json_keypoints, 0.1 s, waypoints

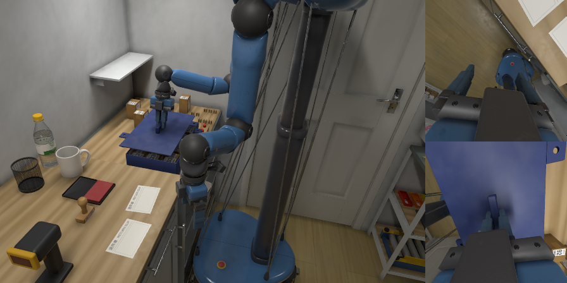R 437 26 984, 1 21 -98, 100 -1 1, 16. L 160 510 999, 0 0 -100, 56 -83 0, 94. Base. Camera 11 1117 1639, 14 -83 -53, -98 -21 6
{"right": {"points": [435.0, 1.2, 1101.9, 419.0, 26.2, 984.3, 454.6, 25.7, 984.7]}, "left": {"points": [160.3, 510.5, 1119.4, 192.2, 463.2, 999.4, 127.9, 557.4, 999.4]}, "base": [0.0, 0.0, 0.000]}

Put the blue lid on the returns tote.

{"right": {"points": [421.4, -0.4, 1091.6, 412.1, 24.3, 974.1, 432.1, 24.1, 974.2]}, "left": {"points": [161.1, 510.1, 1119.6, 193.0, 462.8, 999.5, 128.7, 557.0, 999.6]}, "base": [0.3, 0.2, 0.000]}
